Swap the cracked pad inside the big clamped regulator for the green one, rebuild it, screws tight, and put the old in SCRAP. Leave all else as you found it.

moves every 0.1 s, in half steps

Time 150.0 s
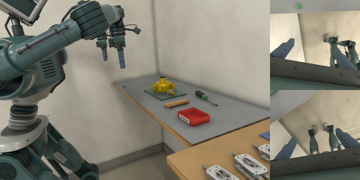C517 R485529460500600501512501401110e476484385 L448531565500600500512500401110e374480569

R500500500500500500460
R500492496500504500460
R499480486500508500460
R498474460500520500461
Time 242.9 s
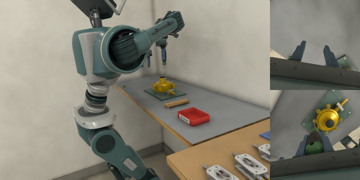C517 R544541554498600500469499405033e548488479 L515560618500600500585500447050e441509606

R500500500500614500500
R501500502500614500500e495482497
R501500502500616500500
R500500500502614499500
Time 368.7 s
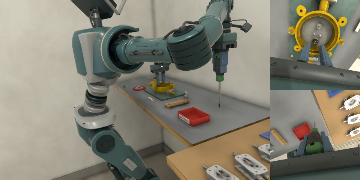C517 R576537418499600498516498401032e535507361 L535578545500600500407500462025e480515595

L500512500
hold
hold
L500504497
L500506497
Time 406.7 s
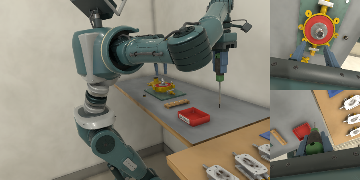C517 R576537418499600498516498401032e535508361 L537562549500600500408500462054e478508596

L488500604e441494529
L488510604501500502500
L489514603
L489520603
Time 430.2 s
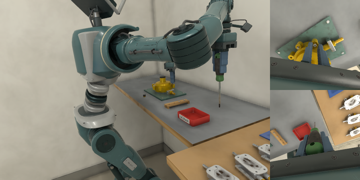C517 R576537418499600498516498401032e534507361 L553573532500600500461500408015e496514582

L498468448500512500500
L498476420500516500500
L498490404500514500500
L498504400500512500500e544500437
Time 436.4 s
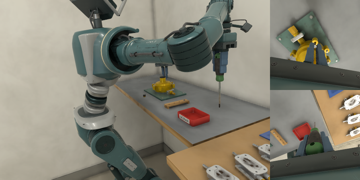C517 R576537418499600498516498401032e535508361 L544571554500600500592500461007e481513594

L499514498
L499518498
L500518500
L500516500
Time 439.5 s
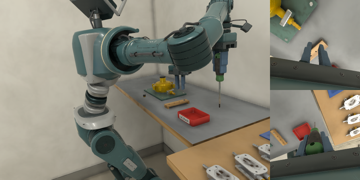C517 R576537418499600498516498401032e535508361 L557575493500600501577501436019e513515556

L514548433499512498500
L509538463499508498500
L503526485
L502512496
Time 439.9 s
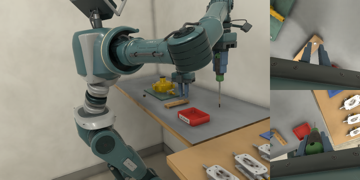C517 R576537418499600498516498401032e535508361 L559582486500600500574500433019e515520546

L500504500
hold
hold
L500508500
L500518500
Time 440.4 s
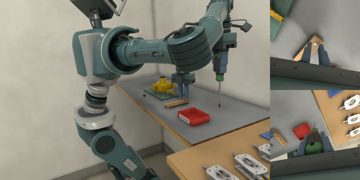C517 R576537418499600498516498401032e535508361 L559583486500600500574500433019e515520546

L500522500
L500518500
L500510500498502501500
hold
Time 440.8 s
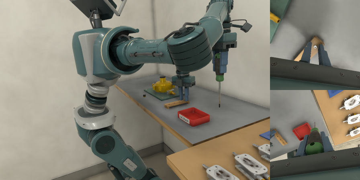C517 R576537418499600498516498401032e535508361 L559587486500600500573500432019e515522546

L500500500500500500500
hold
hold
L500500500500500500480
hold
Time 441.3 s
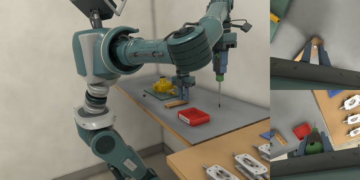C517 R576537418499600498516498401032e535508361 L559587486500600500574500432016e515522546

hold
hold
hold
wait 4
L500494500
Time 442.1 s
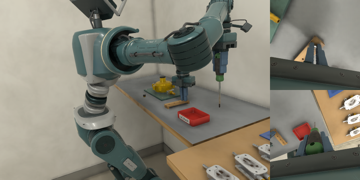C517 R576537418499600498516498401032e535508361 L559587486500600500574500432007e515522546

L500486500
L500478500
L500474500
L497470505500498500500
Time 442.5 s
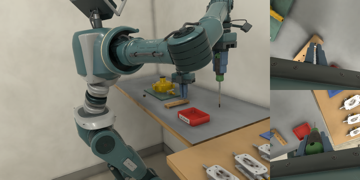C517 R576537418499600498516498401032e535508361 L558582486500600500574500432007e515520546

L490464516500494500500
L473456539500488500500e488472550
L457450565501482502500e479466573
L446454581501480502500e467470587
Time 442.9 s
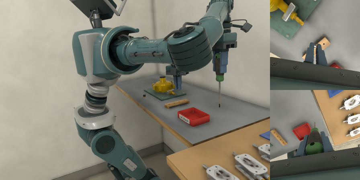C517 R576537418499600498516498401032e535508361 L552572496500600500580500440007e512515557

L442464584500480503500
L438472590500480503500
L438482590501480502500
L440496585500478500500
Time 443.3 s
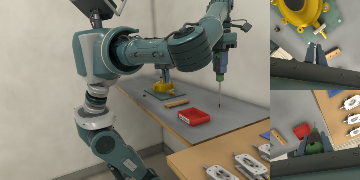C517 R576537418499600498516498401032e535508361 L540567512500600500587500451007e501512577

L447508575501480502500
L466518550500486503500
L483524524501492502500
L493516508
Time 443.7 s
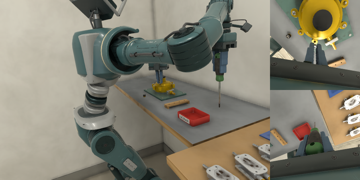C517 R576537418499600498516498401032e535508361 L532571524500600501592500461007e492514587

hold
hold
L501504502
L501508502
L498514501497500500500e495502504
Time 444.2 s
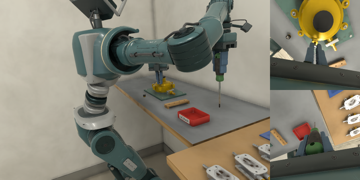C517 R576537418499600498516498401032e535508362 L532571524500600501592500461007e492514587

L498518501
L498518501500500500500
L500516500
L502510499
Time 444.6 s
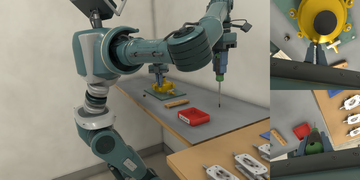C517 R576537418499600498516498401032e535508361 L532575524500600500592500461007e491515587

hold
hold
hold
L500502500500500500510
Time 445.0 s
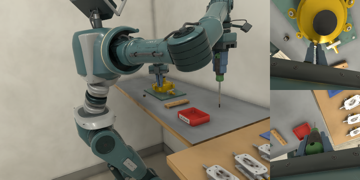C517 R576537418499600498516498401032e535508361 L532575524500600500592500461007e491516587

L500502500500500500507
hold
hold
hold
hold
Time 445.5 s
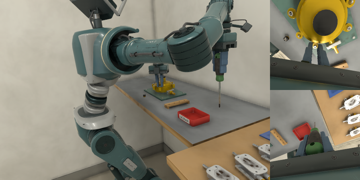C517 R576537418499600498516498401032e535508361 L532576524500600500592500461014e491516587

R498498501 L500496500
R495488509500496500500 L500484503
R490478523500488500500 L498468507500496500500
R479474555500476500500 L493448533500482500500
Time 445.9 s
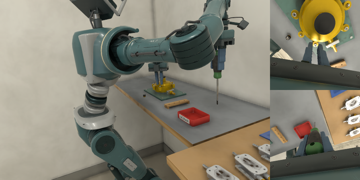C517 R574534421499600498522498403032e537507363 L532571525500600500593500464014e491514587

R466474586500464500500 L487438564500466500500
R456476606500460500500 L479444596500456500500
R452480617501460502500 L474454615500454500500
R452484620501464502500e568458579 L473466621500458500500e403480548
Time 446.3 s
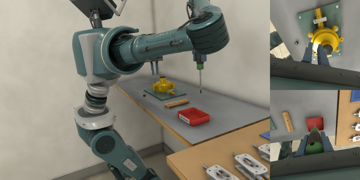C517 R565530445499600498550498413032e550501374 L527559547501600500600499495014e475509598

R452488620500466500500e563454590 L474474622501460502500e404484540
R452490620500468500500e559456601 L473478623501462502500e407492530
R452492620501470502500e552462612 L471482628501464502500e411498522
R452494620503472500500e542466617 L472488626501464502500e418500516
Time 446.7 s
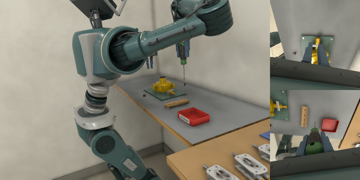C517 R554528470500600497569498428032e562492396 L520555574500600500597500523014e455507605

R453496621502472499500e532468625 L472492626500462500500e427502511
R453496621500472500500e522472631 L471498628500460500500e437502507
R451498622501472502500e510478632 L471504628501458502500
R452500620503470500500e498484629 L472514616503456500500
